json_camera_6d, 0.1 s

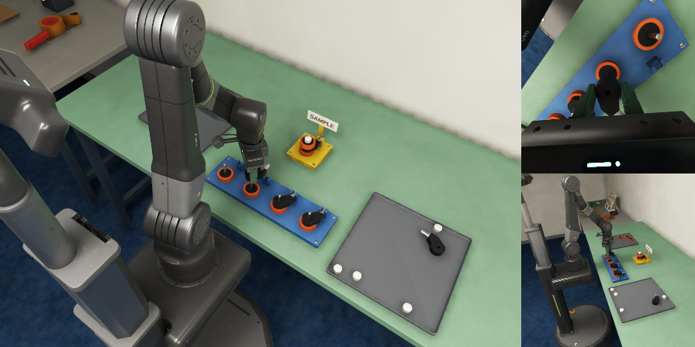R -27 -1 1132, -1 63 77, -25 -75 61, 37. Base. Camera 982, 1 -63 -78
{"arm": {"position": [-0.027, -0.001, 1.132], "rotation": [-0.969, 0.187, -0.160, -0.247, -0.751, 0.612], "gripper": 0.037}, "base": [0.000, 0.000, 0.000]}

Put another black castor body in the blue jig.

{"arm": {"position": [-0.027, 0.000, 1.133], "rotation": [-0.969, 0.187, -0.160, -0.247, -0.751, 0.612], "gripper": 0.024}, "base": [0.000, 0.000, 0.000]}
